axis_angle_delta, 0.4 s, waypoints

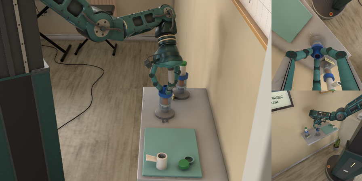R 72 478 105, 0 0 -100, -96 27 0, 27, tips 0 -22 152, 18 11 152, -19 11 152. Base. Camera 979 -112 702, -77 40 -49, 46 89 -1

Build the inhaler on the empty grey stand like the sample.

position: 0.0 -0.2 0.0; rotation: 0.00 0.00 1.00 51.5; gripper: 3.1; thumb: 0.0 -0.2 0.0; index: 0.2 0.1 0.0; middle: -0.1 0.0 0.0
base: 0.0 0.0 0.0
